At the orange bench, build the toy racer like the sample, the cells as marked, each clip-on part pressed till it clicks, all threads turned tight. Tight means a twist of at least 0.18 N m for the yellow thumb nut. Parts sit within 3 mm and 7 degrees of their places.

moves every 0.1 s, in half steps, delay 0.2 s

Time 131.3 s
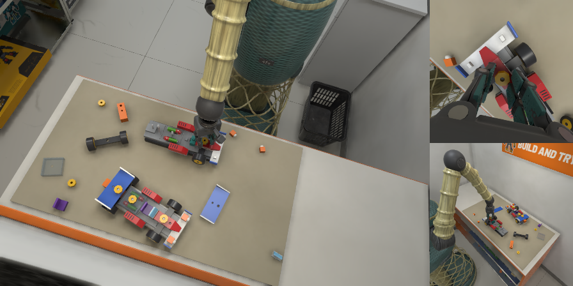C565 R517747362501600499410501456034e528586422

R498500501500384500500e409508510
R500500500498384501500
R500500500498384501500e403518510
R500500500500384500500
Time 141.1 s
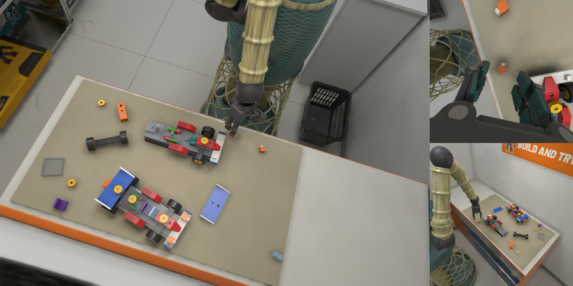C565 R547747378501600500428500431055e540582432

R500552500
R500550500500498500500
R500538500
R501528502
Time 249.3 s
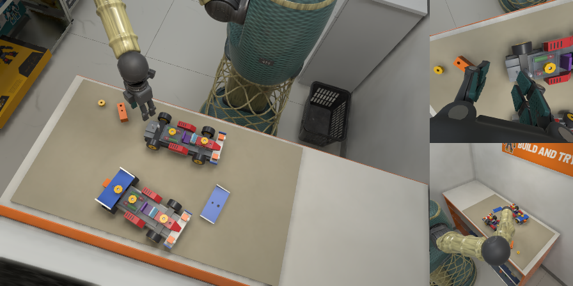C565 R459737386502600499573498431055e421630488

R469508517502458501500e459594538
R475508513501464502500e454618537
R473510514501466502500e459622534
R467512517501458502500e467630532
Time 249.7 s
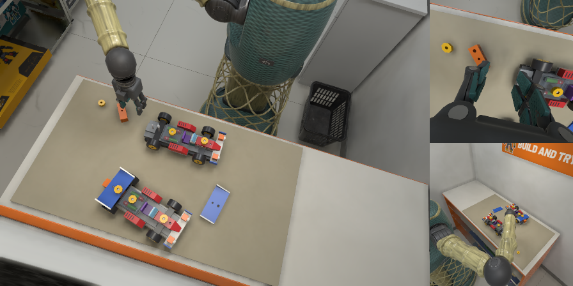C565 R451739390502600500594499465055e412649499

R464516520501450502500e474638534
R464520520501446502500e483640528
R463524518502446501500e489630522
R467522517502454501500e499594519
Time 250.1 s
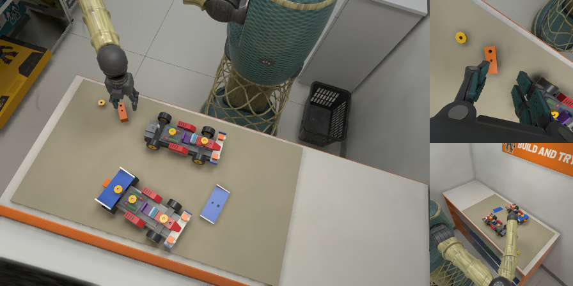C565 R443742394501600500600499499055e404679507

R479516514502470501500
R489508507501484502500
R499504502501494502500
hold
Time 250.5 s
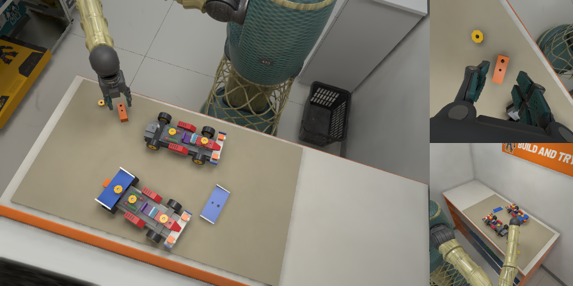C565 R437746397501600501596499527055e404701512

hold
hold
R500510500500500500491
R500524500e499506504
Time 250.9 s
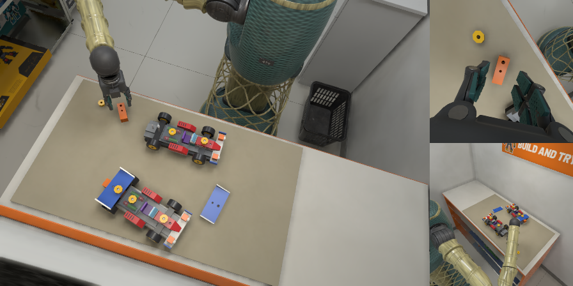C565 R436747398500600501595500530055e404702512

R501542502e500508506
R501552502498498501500e500510508
R501548502
R502538501
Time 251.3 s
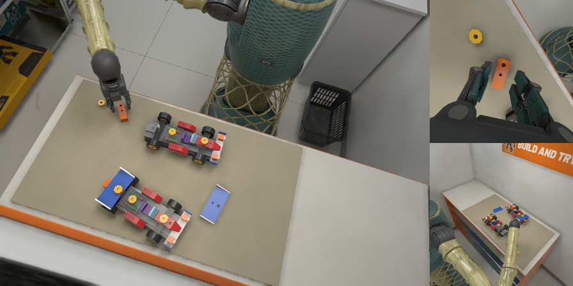C565 R436754398500600501595500530046e404703513

R502528499
R502518499
R502508499
hold
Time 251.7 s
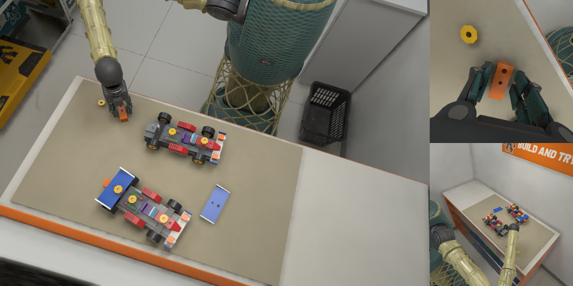C565 R436762398500600500595500531046e404705514

hold
R502498499500500500460
R500498500500500500460
R500498500500500500460
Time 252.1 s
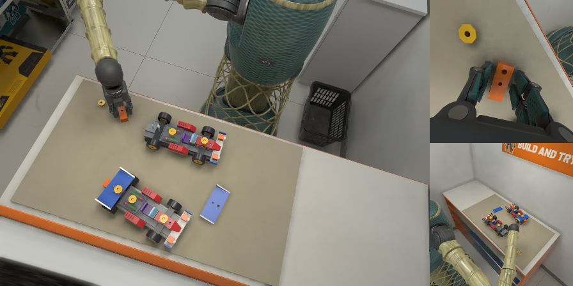C565 R436763398500600500595500531046e404705514

hold
R502500499
hold
hold
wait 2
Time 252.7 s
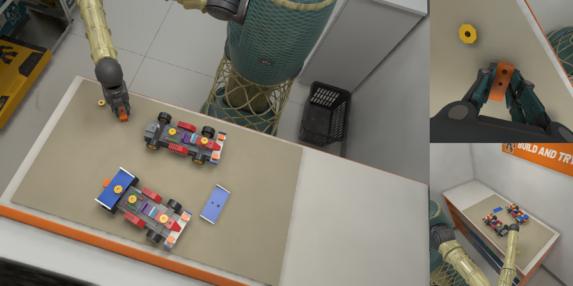C565 R436762398500600500595500531028e404705514

R502484499500504500500
R502468499501510502500
R502456499501528502500
R504450499500548500500
R507444496500558500500
